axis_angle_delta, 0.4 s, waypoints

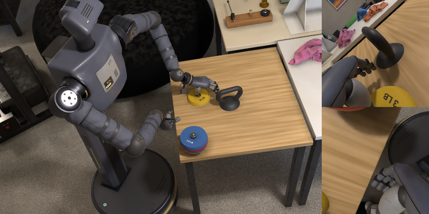R 234 225 15, -17 91 -38, 11 -36 -93, 34, tips 15 22 124, 21 71 125, 4 71 125, -13 72 122, -27 74 109. L 366 423 29, 22 12 -97, -87 -43 -25, 96, tips 10 13 122, 21 -99 126, 4 -99 126, -12 -99 122, -28 -100 105. Base. Camera 974 -872 1640, -38 53 -76, 89 44 -14

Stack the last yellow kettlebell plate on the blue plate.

right position: 0.0 -0.1 0.0; gripper: 3.4; index: 0.0 -0.1 0.0; middle: -0.1 -0.1 -0.1; ring: 0.0 0.0 -0.1; little: -0.1 -0.1 0.0
left position: -3.1 -8.9 -0.2; rotation: -0.04 0.05 -1.00 14.4; thumb: 1.0 0.4 -0.1; index: 0.0 0.0 0.0; middle: 0.0 0.0 0.0; ring: 0.0 0.0 0.0; little: 0.0 0.0 0.0
base: 0.0 0.0 0.0
